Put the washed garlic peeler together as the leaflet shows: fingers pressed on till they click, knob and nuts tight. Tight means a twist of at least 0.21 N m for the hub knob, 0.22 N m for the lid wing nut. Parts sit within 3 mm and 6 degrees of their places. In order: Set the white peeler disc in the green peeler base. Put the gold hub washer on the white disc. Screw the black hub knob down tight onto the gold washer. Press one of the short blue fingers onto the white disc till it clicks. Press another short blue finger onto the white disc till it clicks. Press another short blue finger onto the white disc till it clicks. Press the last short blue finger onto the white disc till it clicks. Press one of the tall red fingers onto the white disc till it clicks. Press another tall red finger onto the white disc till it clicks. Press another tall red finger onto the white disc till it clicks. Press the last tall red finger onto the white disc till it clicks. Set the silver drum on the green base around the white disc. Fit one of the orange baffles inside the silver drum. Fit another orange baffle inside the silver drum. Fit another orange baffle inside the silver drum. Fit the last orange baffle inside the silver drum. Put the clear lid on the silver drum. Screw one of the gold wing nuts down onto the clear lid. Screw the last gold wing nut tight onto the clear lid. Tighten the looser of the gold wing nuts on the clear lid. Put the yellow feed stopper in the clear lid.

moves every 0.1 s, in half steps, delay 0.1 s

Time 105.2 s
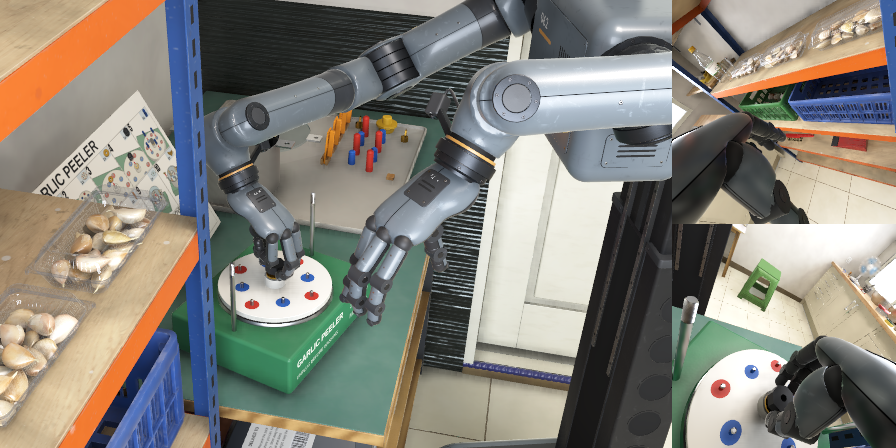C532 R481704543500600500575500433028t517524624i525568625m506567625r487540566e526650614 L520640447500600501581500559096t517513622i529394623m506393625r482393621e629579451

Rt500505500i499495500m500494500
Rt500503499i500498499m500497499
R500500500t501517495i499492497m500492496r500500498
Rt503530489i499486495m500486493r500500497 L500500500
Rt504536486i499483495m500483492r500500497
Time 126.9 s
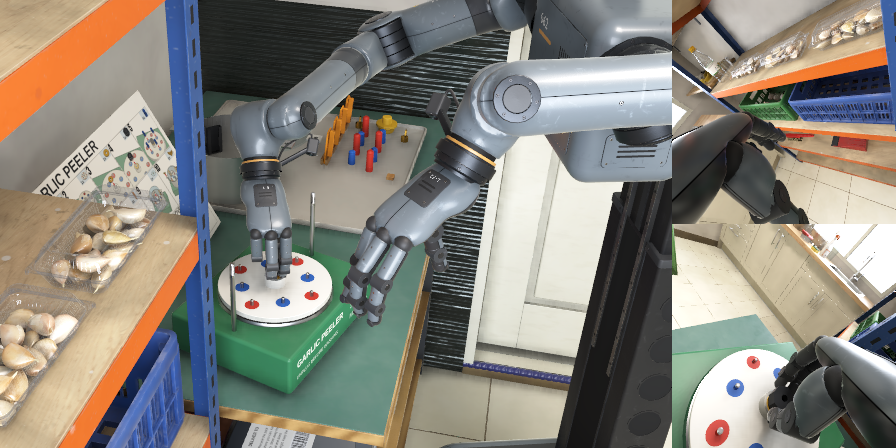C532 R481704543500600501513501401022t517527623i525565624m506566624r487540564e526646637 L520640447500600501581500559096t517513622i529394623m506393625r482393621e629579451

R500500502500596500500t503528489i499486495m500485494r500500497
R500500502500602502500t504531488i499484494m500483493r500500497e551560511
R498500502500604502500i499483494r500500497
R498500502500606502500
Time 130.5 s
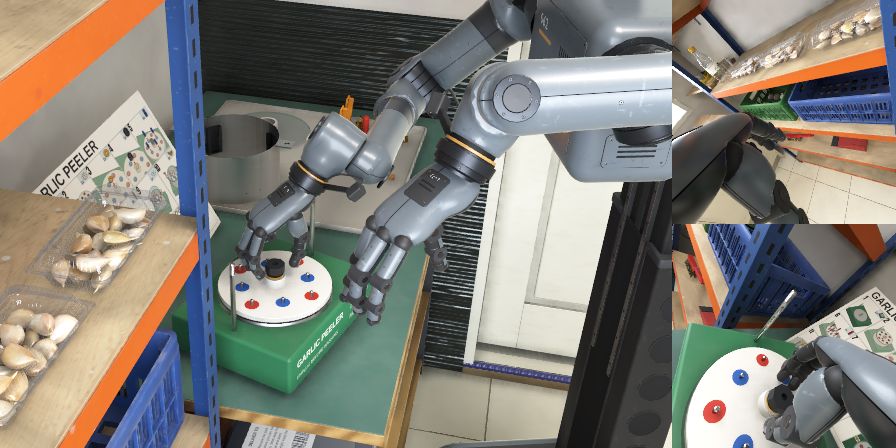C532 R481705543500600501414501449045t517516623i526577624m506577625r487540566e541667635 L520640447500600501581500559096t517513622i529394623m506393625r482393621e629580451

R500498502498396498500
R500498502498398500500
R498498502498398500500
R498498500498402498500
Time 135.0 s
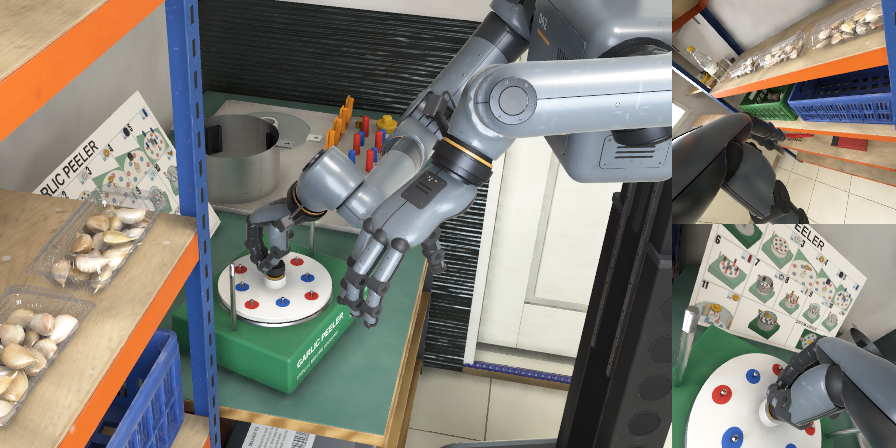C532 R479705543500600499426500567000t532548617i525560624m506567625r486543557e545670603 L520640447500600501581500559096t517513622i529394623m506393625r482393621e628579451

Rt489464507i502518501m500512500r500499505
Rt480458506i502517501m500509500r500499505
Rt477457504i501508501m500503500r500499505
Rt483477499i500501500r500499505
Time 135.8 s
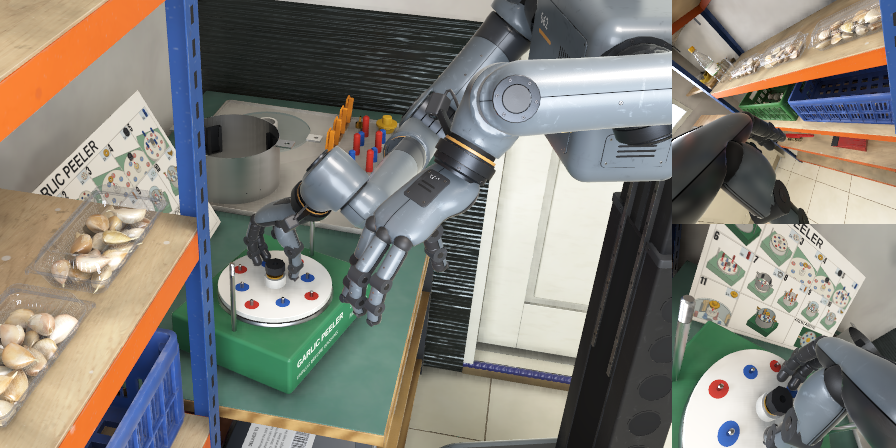C532 R481705543500600500425500567049t514512624i526577625m506577625r487541566e545670604 L520640447500600501581500559096t517513622i529394623m506393625r482393621e629579451

hold
hold
hold
hold
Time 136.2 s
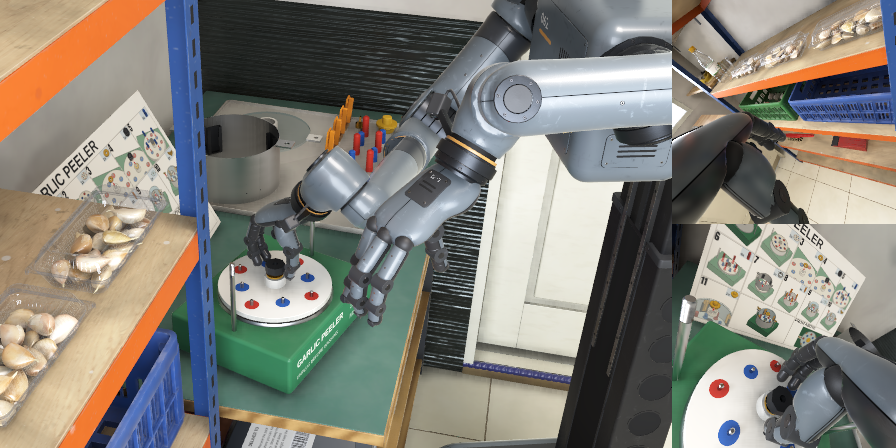C532 R481705543500600500425500566045t517516623i526577625m506577625r487541566e545670603 L521640447500600501581500559096t517513622i529394623m506393625r482393621e629579451

R500498500500460500500
R502498500500420500500
R503500503500406500500e490502602
R502500502500404500500
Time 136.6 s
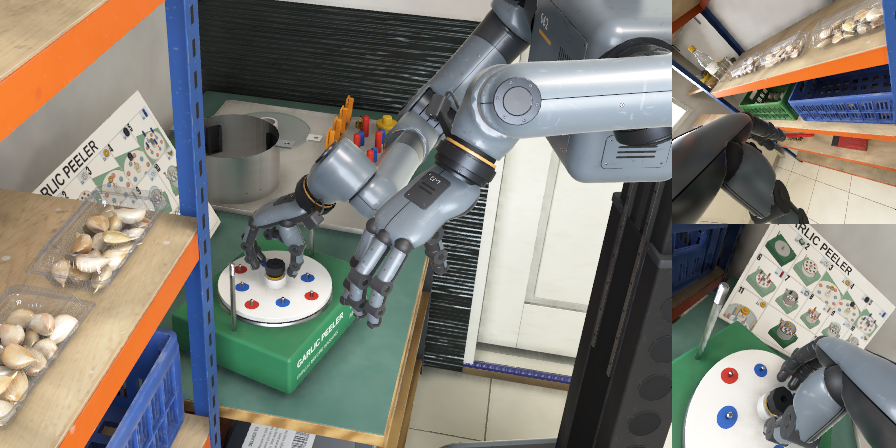C532 R481705543500600500406500534045t517516623i526577625m506577625r487541566e545672612 L520640447500600501581500559096t517513622i529394623m506393625r482393621e629579451

R502500502500402500500
R502500500498402498500
R502500500498404498500e482462580
R502498500498404500500
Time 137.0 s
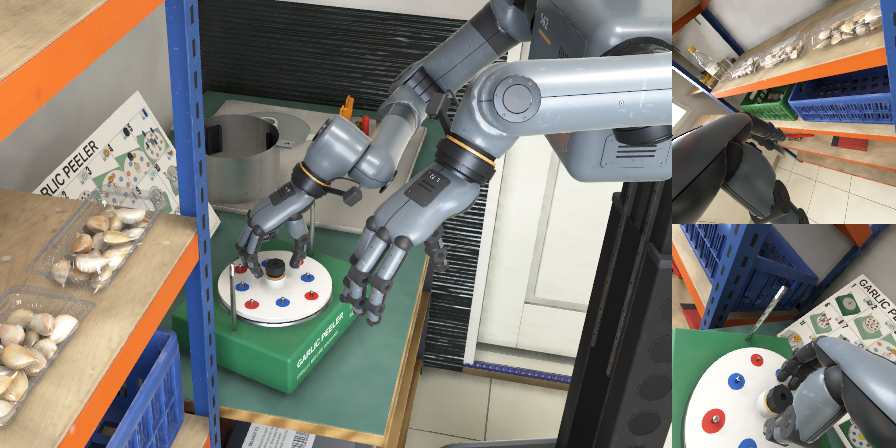C532 R481705543500600501411501454045t517516623i526577625m506577625r487541566e541666636 L520640447500600501581500559096t517513622i529394623m506393625r482393621e629579451

R502500502498404500500
R500500502498404500500
R498498502498404500500
R498498502498404498500
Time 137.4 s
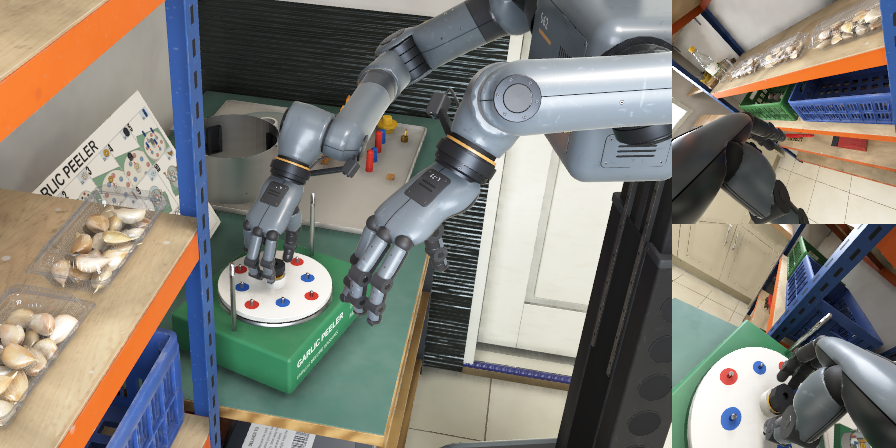C532 R481705544499600501465501406045t517516623i526577625m506577625r487541566e533653644 L520640447500600501581500559096t517513622i529394623m506393625r482393621e629579451

R498498502498404498500
R500496500498410500500
R500494498498444500500
R500496498498480498500
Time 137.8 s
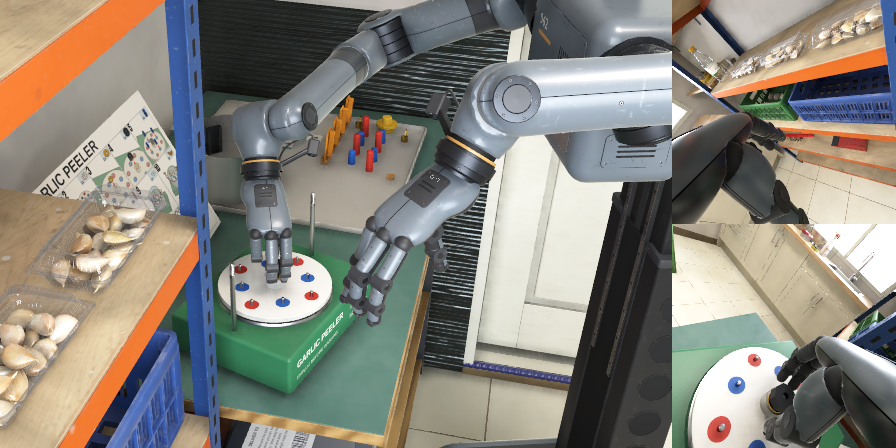C532 R481705544499600500521500402045t517516623i526577625m506577625r487541566e526646638 L520640447500600501581500559096t517513622i529394623m506393625r482393621e629579451

hold
hold
Rt500501500i500497500m500497500
Rt500504500i500495500m500494500
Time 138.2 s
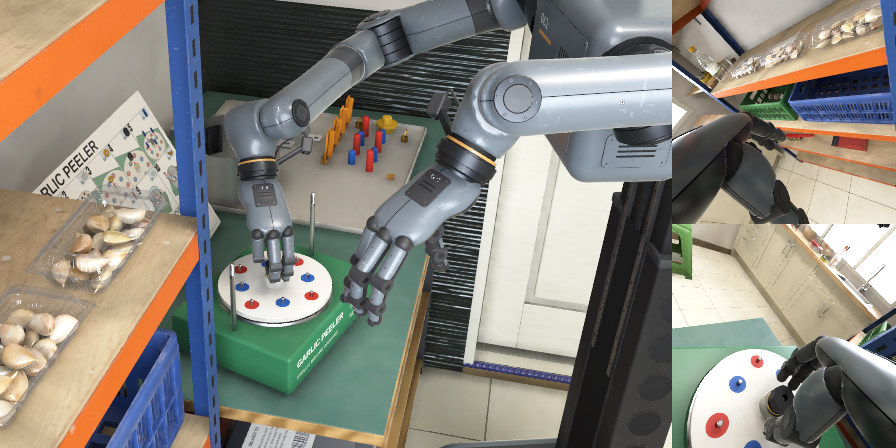C532 R481704544500600500525500403044t517516623i526576625m506577625r487541566e525645636 L520640447500600501581500559096t517513622i529394623m506393625r482393621e629579451

hold
Rt500504500i500495500m500494500
R502500500t500504500i500495500m500494500
Rt500504500i500495500m500494500
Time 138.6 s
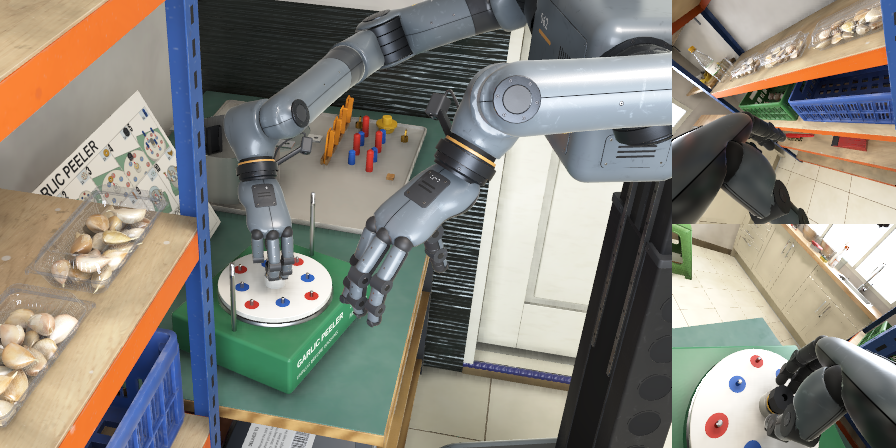C532 R481704544500600500525500403034t517520623i526571625m506570625r487541566e525645636 L520640447500600501581500559096t517513622i529394623m506393625r482393621e629579451

Rt500504500i500495500m500499499
Rt500504500i500499500m500500499
Rt500504500i500501500
Rt500504500
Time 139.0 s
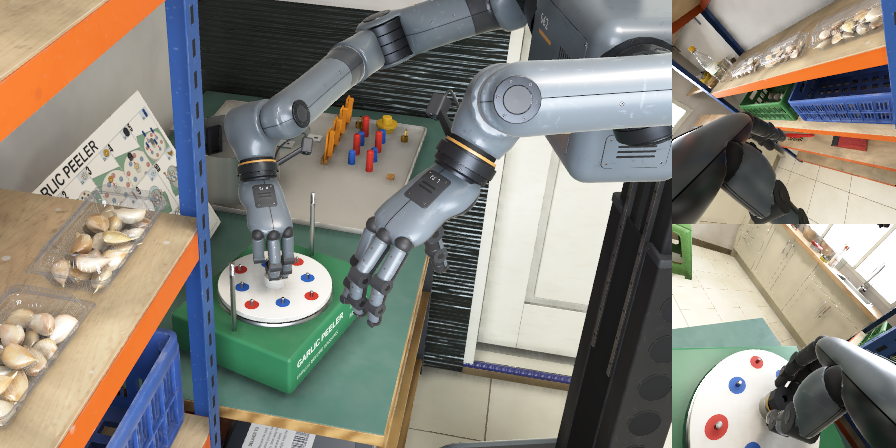C532 R481705543500600500525500403027t517525624i525568625m506569625r487541566e525645636 L520640447500600501581500559096t517513622i529394623m506393625r482393621e629579451

Rt501506499i500495499m500496499
Rt502518495i499487497m500489497r500500498
Rt503530488i498481494m500483493r500500497
Rt504533487i498481494m500483493r500500497
R500500502500508500500t503526490i499485495m500487494r500500497
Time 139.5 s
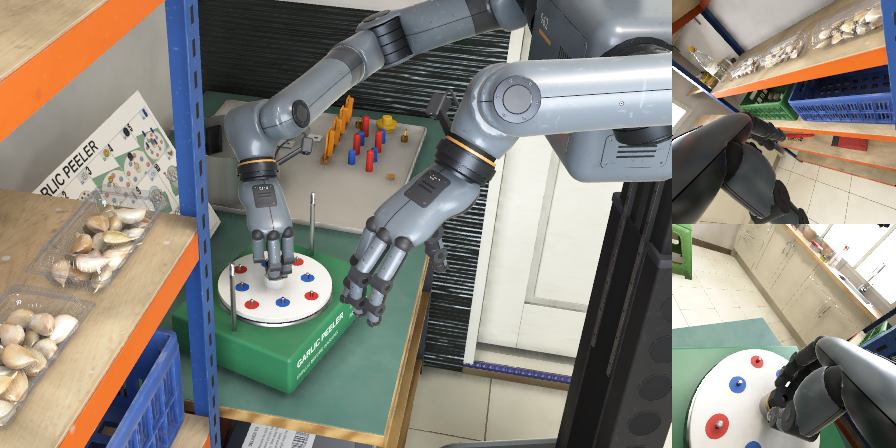C532 R481705544500600500525500403022t516528623i525567625m506567624r487541565e525645636 L520640447500600501581500559096t517513622i529394623m506393625r482393621e629579451

R500500502502544500500t503522493i499487496m500489496r500500497e516514528
R500502500502582500500t504523492i499486496m500488495r500500497e540542542
R498500500500598502500t506527490i499485495m500486494r500500497
R498500500498602502500t510532487i499483494m500483493e549560517
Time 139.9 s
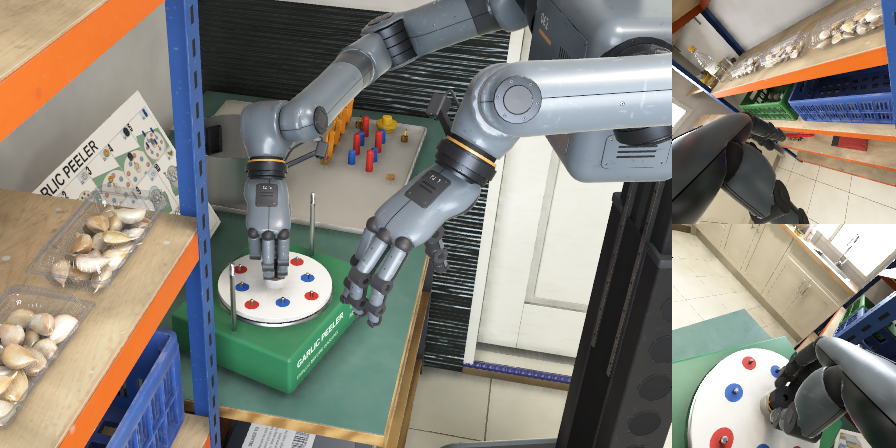C532 R481705544500600501494501400022t512528623i525566624m506567624r487541561e529649641 L521640447500600501581500559096t517513622i529394623m506393625r482393621e629579451

R496500501500606502500r500501497
R491498504500610502500i499488496m500481492 L496500501
R486498507500612502500t512531487m500478491
R485498513502612502500t510531487i499490497m500475490r500501499
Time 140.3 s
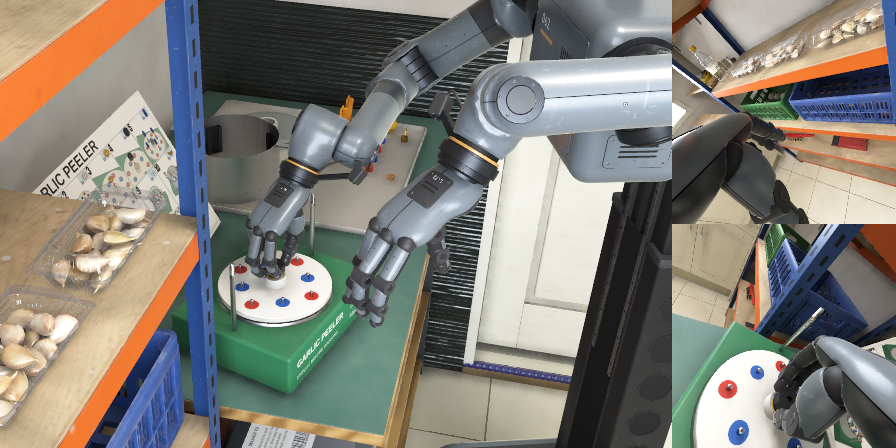C532 R483705542501600499420501440016t516532622i525558622m506570625r487542557e542667636 L521640446500600501581500559096t517513622i529394623m506393625r482393621e629579451

R484498517503614503500 L496498507
R485498521504614501500t500522491m500472488e506518409 L496498509
R490500526504614499500t498521490i499493497m500478491e498502407
R502502529504610499500t497514493i499489496m500480492e505498403 L501494513
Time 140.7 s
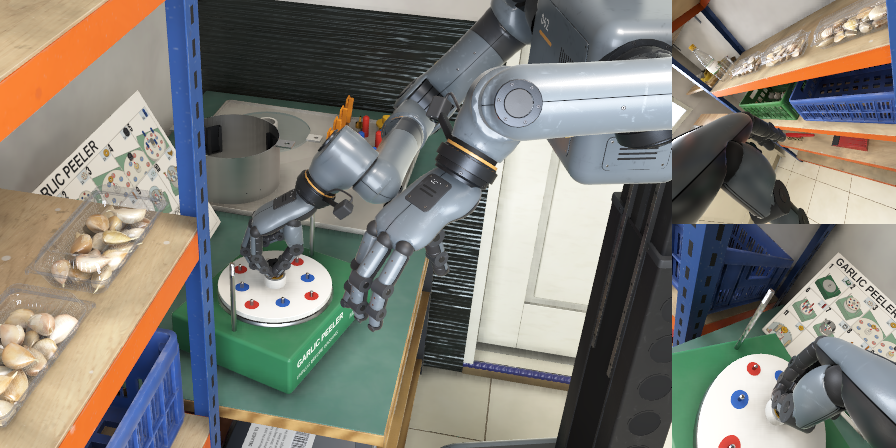C532 R480705540500600498400500507000t524548617i524555622m506567625r486543556e544671621 L520640446500600501581500559096t517513622i529394623m506393625r482393621e629579451

R513500523504574499500t496513494i499486495m500483493
R518502518504532499500i499485494m500483493
Rt495514493i499483493m500482492
L510494508
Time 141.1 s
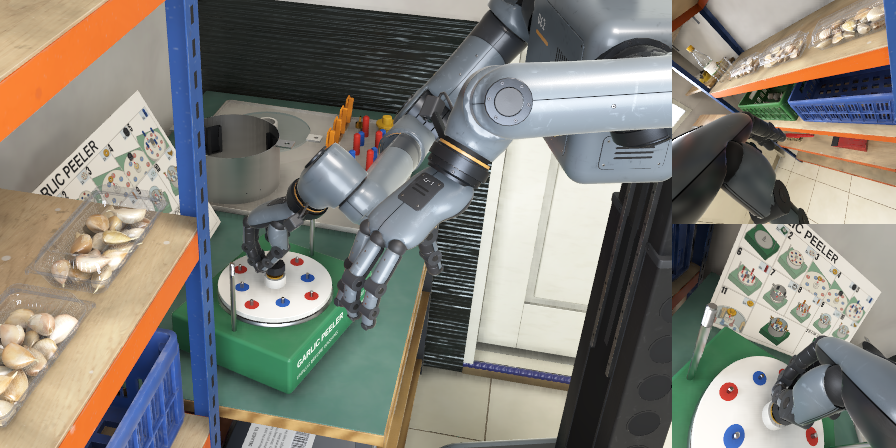C532 R478704541499600499418500557000t526550617i525559624m506562624r486543556e544670607 L519641446500600501581499559096t517513622i529394623m506393625r482393621e628579451

R519504516t496515492m500481491
L511494507
Rt497514492
Rt496507497i499488496m500487494r500500502
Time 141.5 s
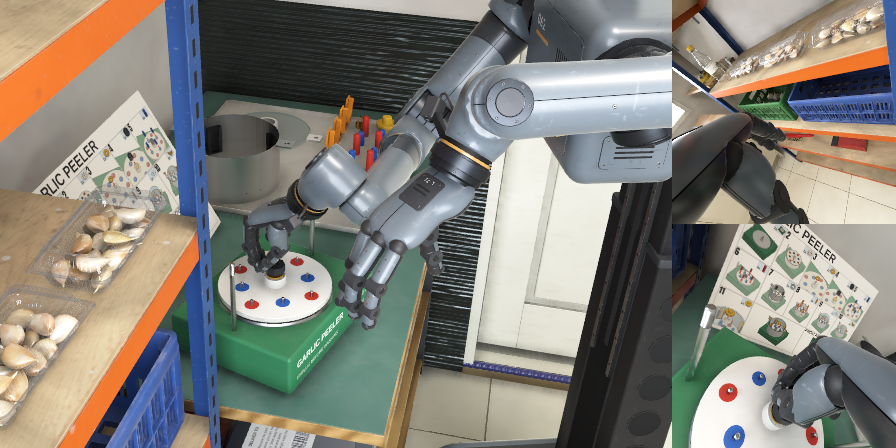C532 R478704541499600499418499558000t526550617i525559624m506562625r486543556e544670606 L519641446500600501581499559096t517513622i529394623m506393625r482393621e628579451

R519504515t493486504i500503499m500501498r500499505 L509492506
Rt491469506i501513500m500513500r500498509
Rt491465506i501514500m500515500r500498507
R518504510501500496500t489460507i501514501m500513501r500499505
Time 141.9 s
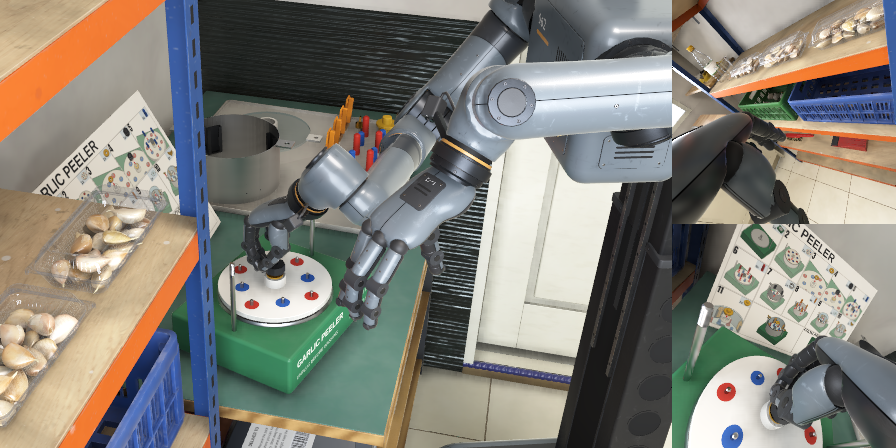C532 R478704542499600500419499558000t529549617i525564624m506566624r487541562e544670606 L519640447500600501581500559096t517513622i529394623m506393625r482393621e628579451

Rt485457505m500505500
Rt484462501
Rt492491499 L502500500
R498502498t500508501
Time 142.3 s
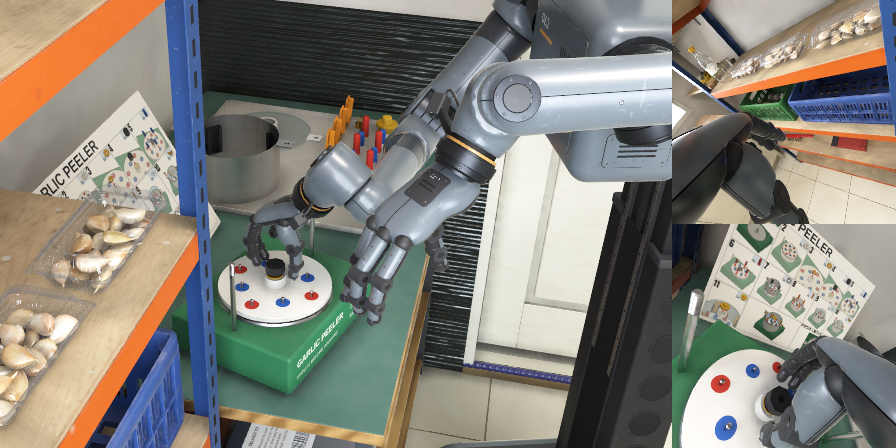C532 R481704544500600500419500559056t516505623i526577625m506578624r487540567e545671607 L521640447499600501581500559096t517513622i529394623m506393625r482393621e628579451

Rt503514501
Rt503510501
R502498500
hold
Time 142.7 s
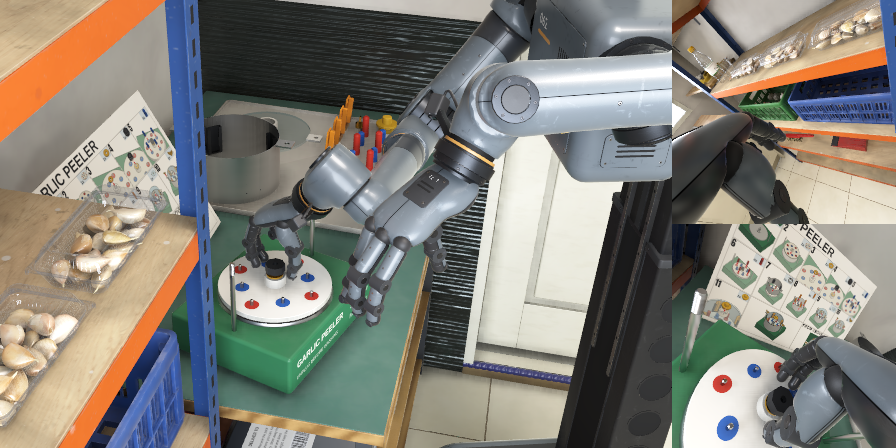C532 R481705543500600500419500558047t516514623i526577625m506578624r487540567e545671607 L520640447500600501581500559096t517513622i529394623m506393625r482393621e629579451

R500500502
L498500502
hold
hold
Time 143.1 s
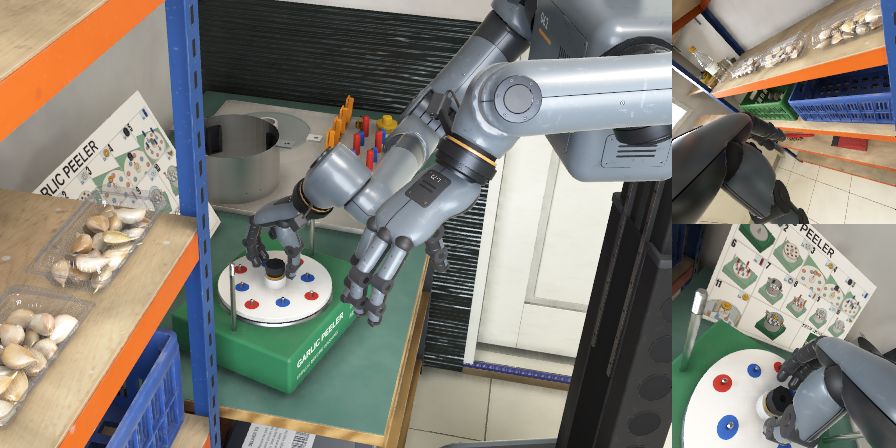C532 R481705543500600500419500558045t517516624i526577625m506578624r487540567e545671607 L520640447500600501581500559096t517513622i529394623m506393625r482393621e629579451

hold
R500498500500456500500
R500500500500410500500e491502596
R501500506500396500500 L499498504
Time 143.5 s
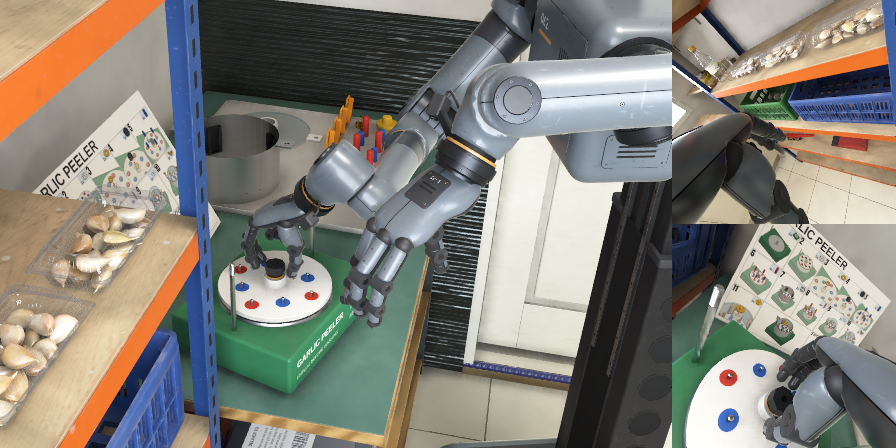C532 R481705543501600500408500538045t517516624i526577625m506578624r487540567e545671610 L520640447500600501581500559096t517513622i529394623m506393625r482393621e629579451

R503500507500394500500
R503500503498394500500e486470599
R502500498498392500500
R500498498498392500500
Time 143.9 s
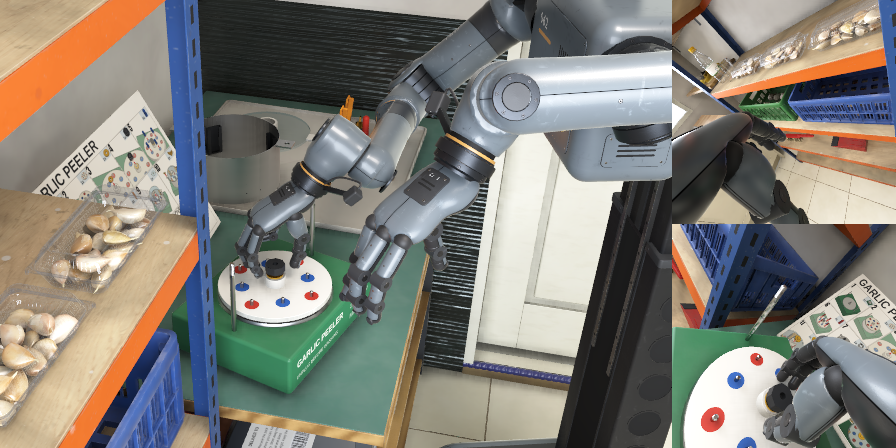C532 R481705544500600501413501451045t517516624i526577625m506578624r487540567e540665637 L520640447500600501581500559096t517513622i529394623m506393625r482393621e628579451

R500498500498394500500 L500500498
R500498502498398500500
R499498504498402500500
R497498503498406498500
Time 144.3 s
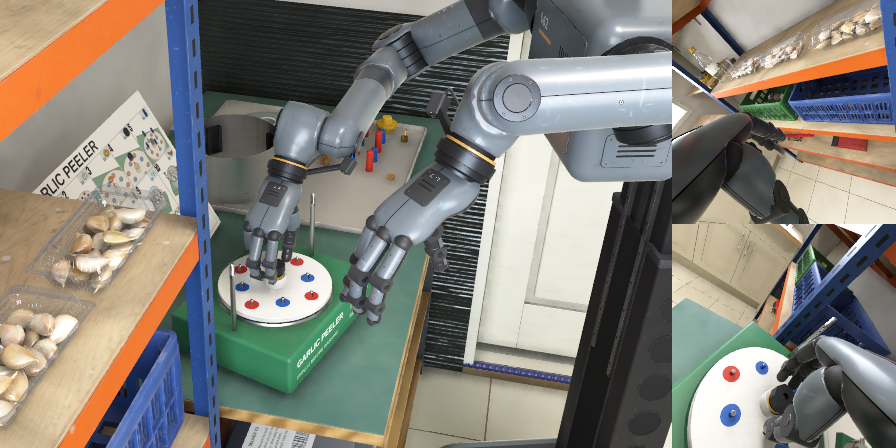C532 R481705544499600501472501404045t517516624i526577625m506578624r487540567e532651644 L520640447500600501581500559096t517513622i529394623m506393625r482393621e629579451

R496498501498406498500
R498496498498428500500
R500496498498468500500
R502498500500492498500
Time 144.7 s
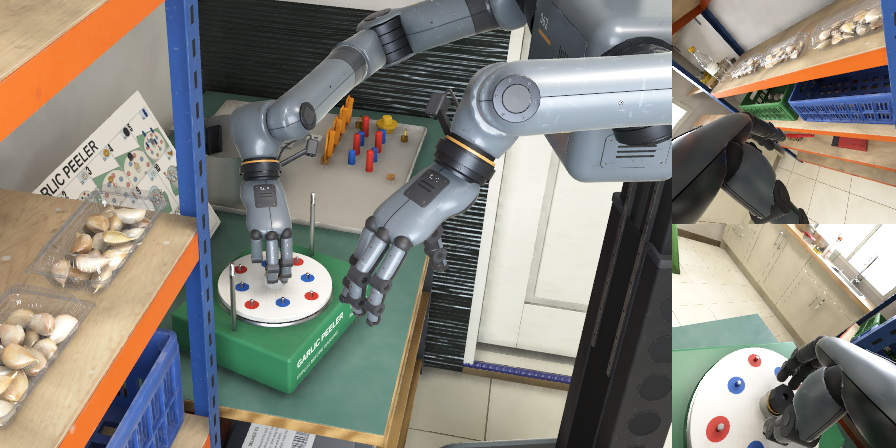C532 R481705544499600500521500402045t517516624i526577625m506578624r487540567e526645637 L520640447500600501581500559096t517513622i529394623m506393625r482393621e629579451

hold
Ri500499500
Rt500504500i500495500m500495500
hold
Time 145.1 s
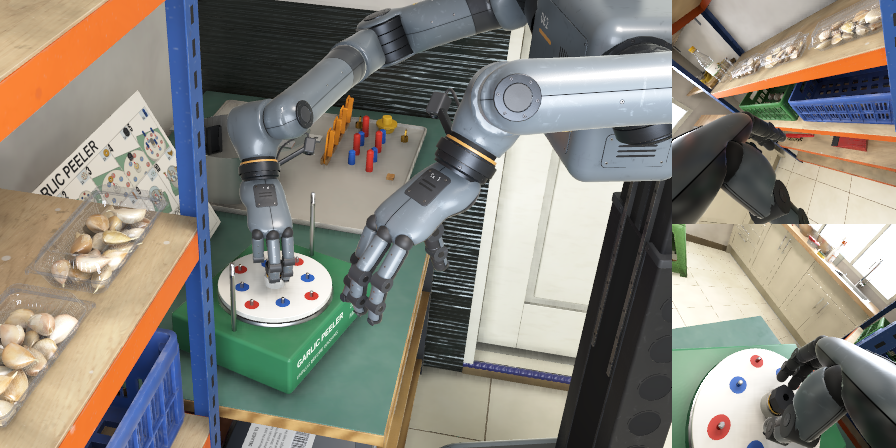C532 R481705544500600501522501402043t517517624i526576625m506577624r487540567e525645637 L520640447500600501581500559096t517513622i529394623m506393625r482393621e629579451

Rt500505500i500495500m500495500
Rt500505500i499495500m500495500
Rt500505500i499495500m500495500
Rt500505500i499494500m500495500
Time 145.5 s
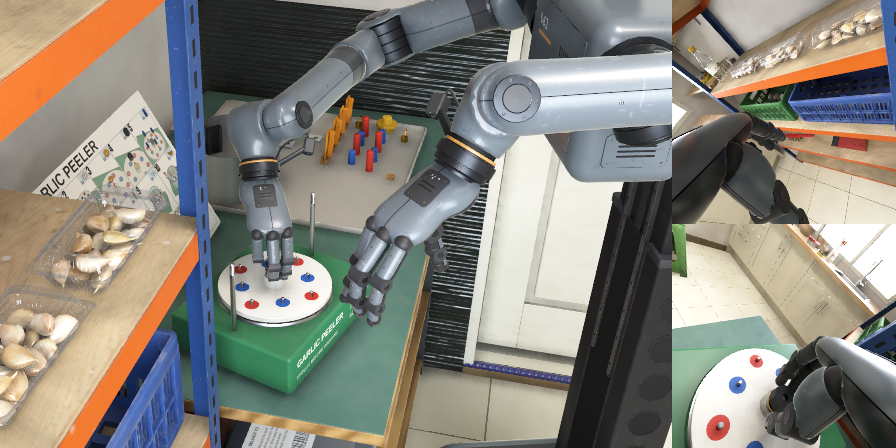C532 R481705544500600501522501402031t517522624i526570625m506571624r487540567e525645637 L520640447500600501581500559096t517513622i529394623m506393625r482393621e629579451

Rt500505500i500499500m500501500
Rt500505500m500501500
Rt500507498i500494499m500496499
Rt502519494i499486497m500489497r500500498
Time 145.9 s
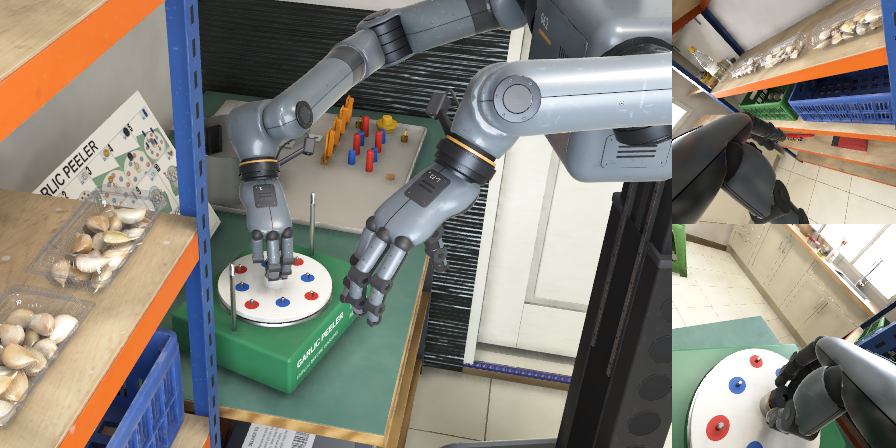C532 R481705544500600501522501402026t517527624i526569625m506570625r487540567e525645637 L520640447500600501581500559096t517513622i529394623m506393625r482393621e629579451

Rt504531488i498480494m500483494r500500497
Rt504533486i498479493m500483493r500500497
R498500502500526500500t505534486i498479493m500483493r500500497
R500500502500566500500r500500497e531532538
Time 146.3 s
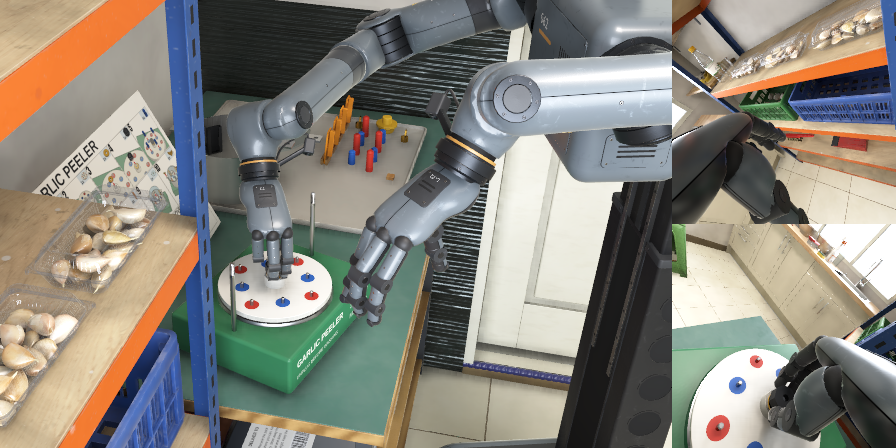C532 R481705544500600501519501402022t516528623i525567625m506567624r487540564e525645637 L520640447500600501581500559096t517513622i529394623m506393625r482393621e629579451

R500500502500590502500t506534485r500500497e547552539
R496500499500598502500t510534485r500500497
R491500502500600502500i499483493m500481492r500500497
R487498505500606502500 L496502501
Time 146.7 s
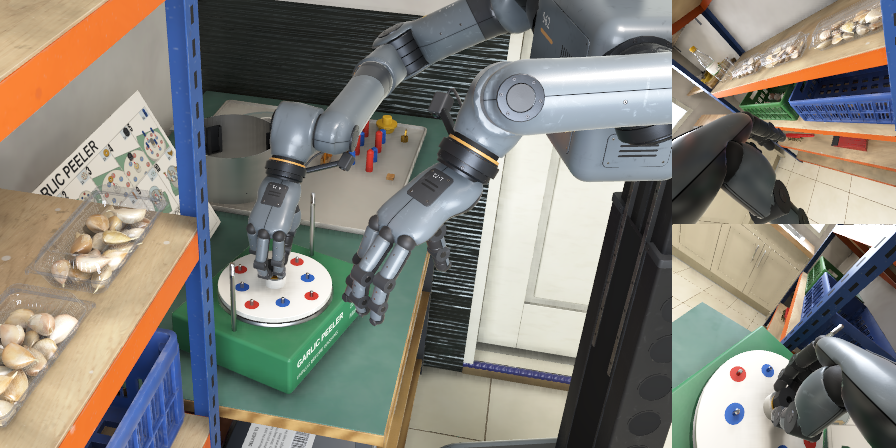C532 R483705543501600500448501415019t511530623i525560624m506570625r487540559e536657643 L521640447499600501581500559096t517513622i529394623m506393625r482393621e629579451

R484498507502610502500t512533486i499488495m500478491r500501498 L493502503
R480500514502612502500t507530487i499492497m500475489
R482500516502614502500 L494498507
R485500523504614501500t499521491i500497500m500473488r500501499
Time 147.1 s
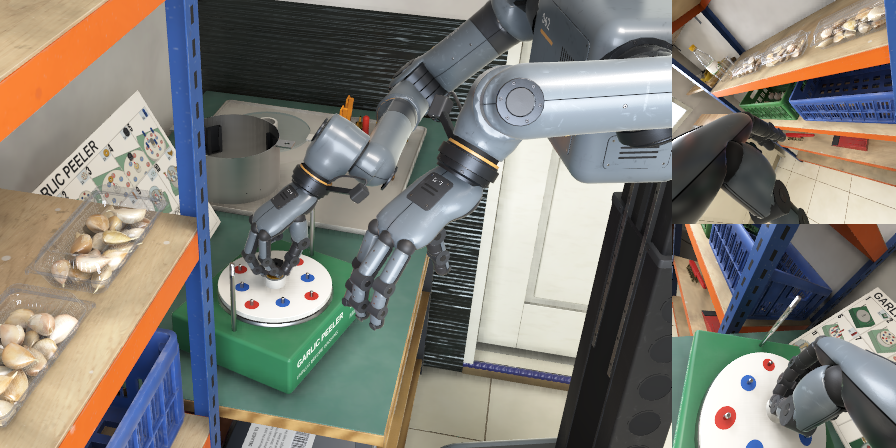C532 R483705540501600498405501468005t522539620i524551620m506570625r487541557e542667634 L521640446500600501581500559096t517513622i529394623m506393625r482393621e629579451

R486502526504612499500t499523489i500494498m500477492e502512406
R496502528504612499500t498517491i499491496r500501499e499500403 L500496510
R508502530506600499500t498517492i499487495m500480492r500501500e506496409 L503494513
R516500522504558499500m500482492
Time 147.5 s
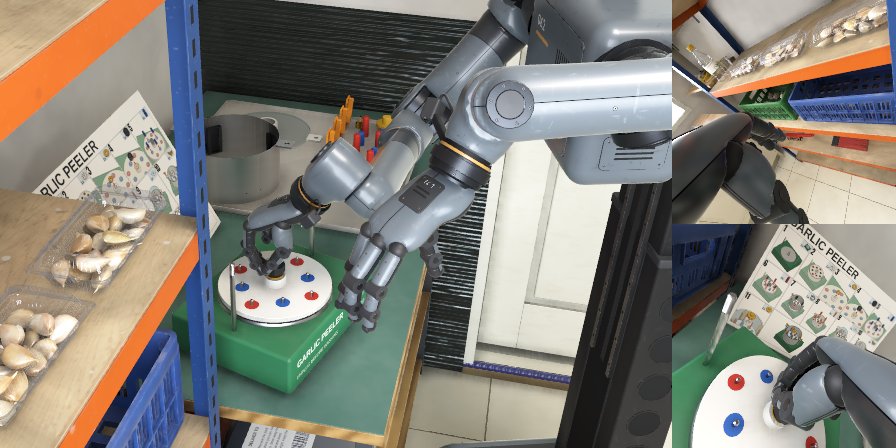C532 R478704541499600498416501554000t526548618i524557623m506563624r486542556e544670608 L519641446500600501581499559096t517513622i529394623m506393625r482393621e628579451

Rt496517491i499484494 L510494508
Rt496517491m500480491 L511494507
R518504518505502497500i499482493
L510492508
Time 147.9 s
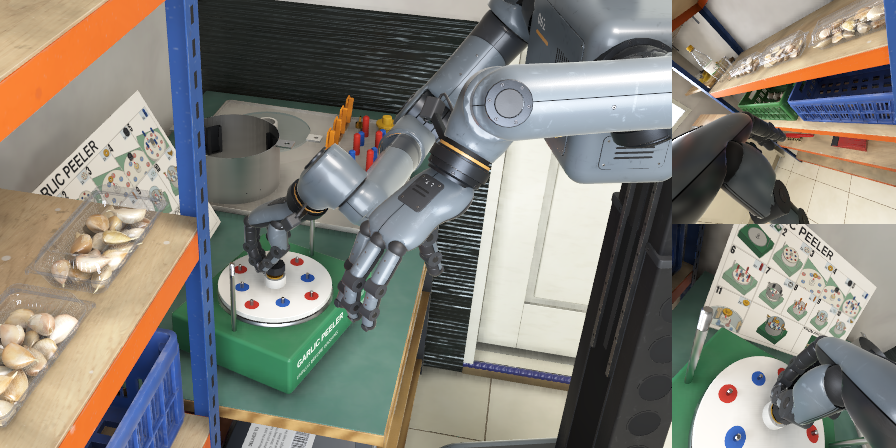C532 R478704541499600498420500560000t526549618i524558624m506563625r486543557e544670606 L519641446500600501581499559096t517513622i529394623m506393625r482393621e628579451

Rt497516492i499483493m500481491
R519506516t496503498i500494497m500491495r500499503
Rt492481504i501510500m500506499r500499505
R519506515t491469505i502518500m500514499r500498509 L509494506
Rt490464506i502517501m500515500r500498507
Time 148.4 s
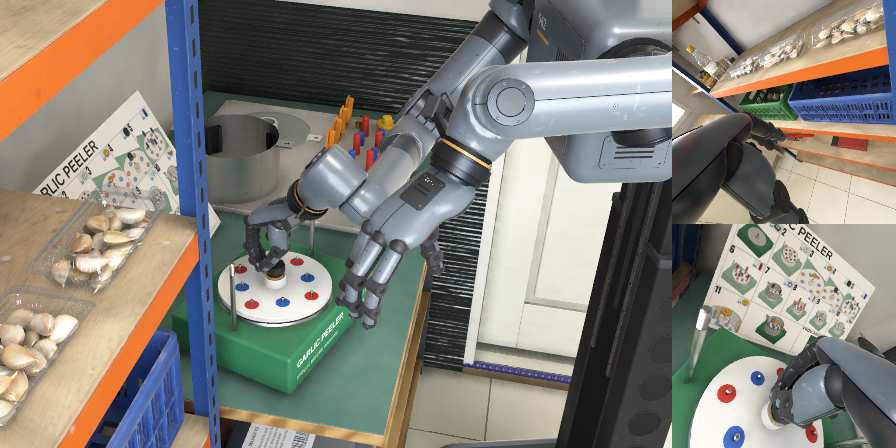C532 R479704542499600499420500561000t529547618i525563624m506566624r487542561e544670606 L519640447500600501581500559096t517513622i529394623m506393625r482393621e628579451

Rt484460505m500510500
Rt481457504i500504500m500503500 L508496502
Rt481466499 L508496500
R502500500t497498500m500499500
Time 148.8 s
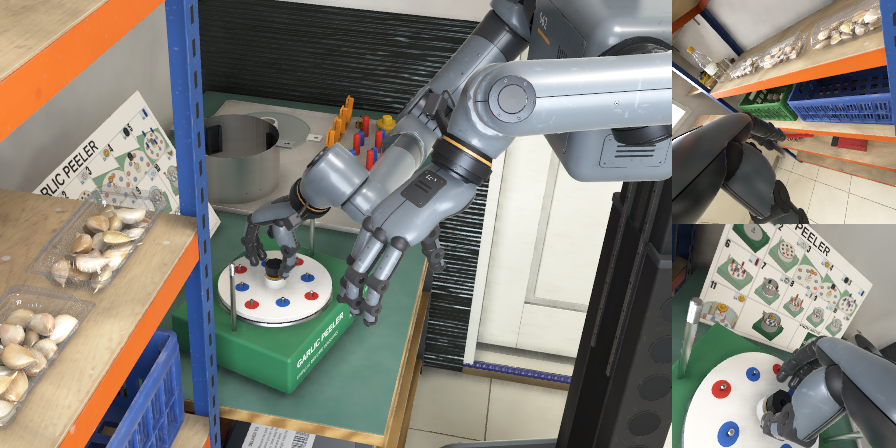C532 R480705544500600500421500561049t517512623i526577625m506578624r487540566e545670606 L520640447500600501581500559096t517513622i529394623m506393625r482393621e628579451

Rt504512501
Rt506514502 L496502499
Rt503508500
Rt501504500
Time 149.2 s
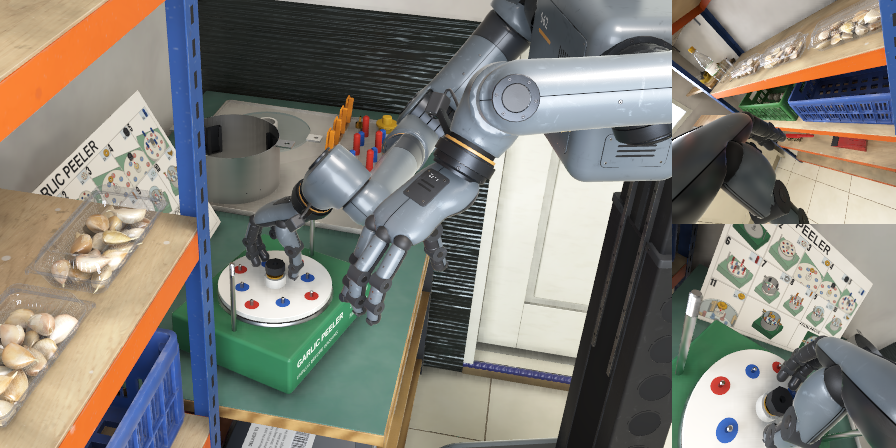C532 R480705543500600500421500561047t516514624i526577625m506577624r487540566e545670606 L520640447500600501581500559096t517513622i529394623m506393625r482393621e629579451

hold
R502500502 L500500502
R500500502
hold
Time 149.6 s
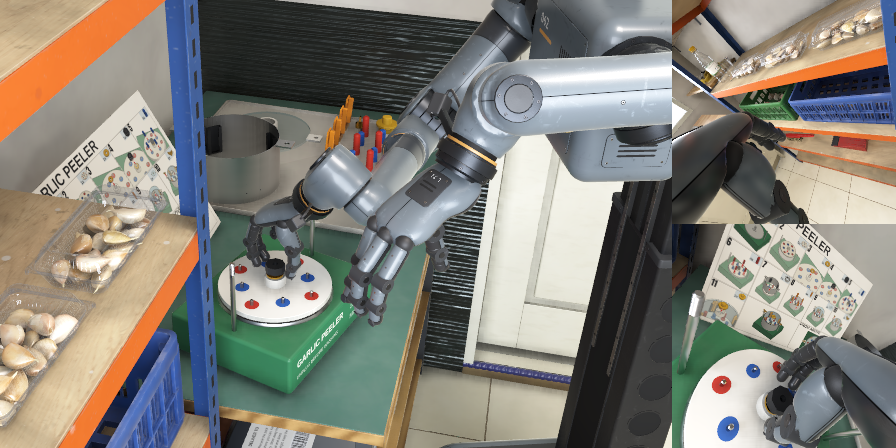C532 R481705543500600500421500561045t517516624i526577625m506577624r487540566e545670606 L520640447500600501581500559096t517513622i529394623m506393625r482393621e629579451

hold
hold
R500500500500456500500
R500500500500410500500
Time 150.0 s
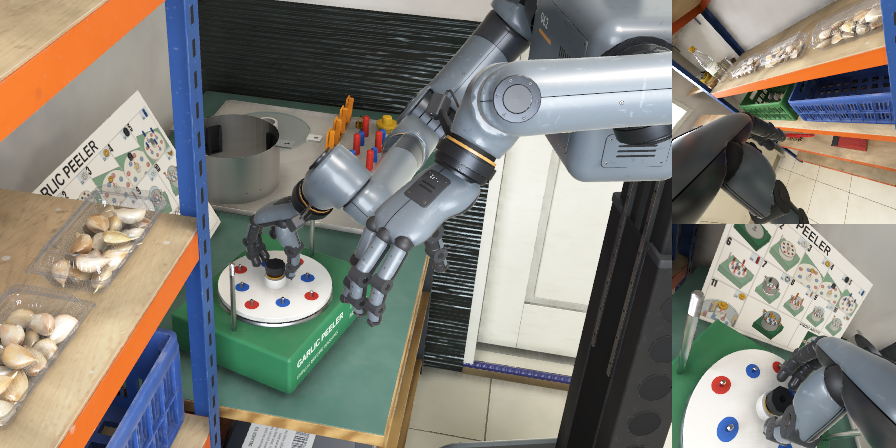C532 R481705543500600500413500550045t517516624i526577625m506577624r487540566e544671610 L520640447500600501581500559096t517513622i529394623m506393625r482393621e629579451

R503500505500396500500e489494612 L499498504
R503500505498394500500
R503500503498394500500
R502500498500394500500e481460586
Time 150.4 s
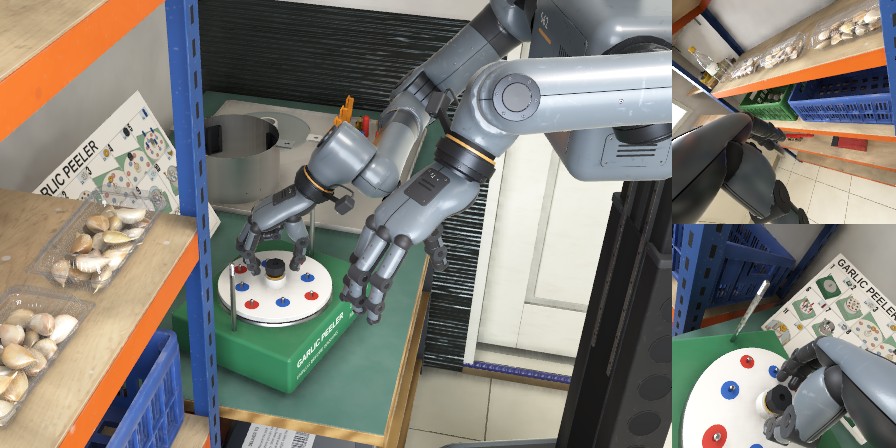C532 R481705544500600501404500473045t516516624i526577625m506577624r487540566e542668632 L520640447500600501581500559096t517513622i529394623m506393625r482393621e628579451

R500498498500392500500
R500498500498394498500 L500500498
R502498502497398497500
R499498504498402498500
